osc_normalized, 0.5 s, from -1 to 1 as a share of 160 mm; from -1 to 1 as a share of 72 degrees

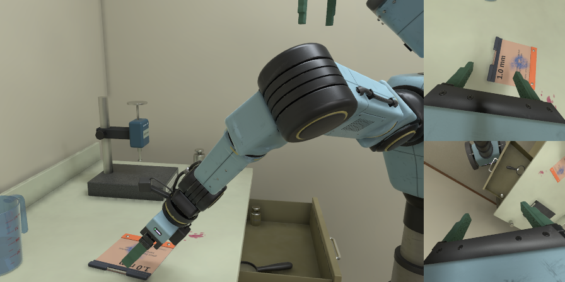R 355 34 696, 0 0 -100, 0 100 0, 110. L 296 624 212, 54 38 -75, 57 -82 0, 89. Camera -324 891 619, 78 -57 -26, -59 -81 0

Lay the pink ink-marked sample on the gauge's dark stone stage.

[0.000, 0.000, 0.000, 0.000, 0.000, 0.000, -1.00, 0.083, 0.051, -0.266, -0.001, 0.000, -0.007, 0.28]
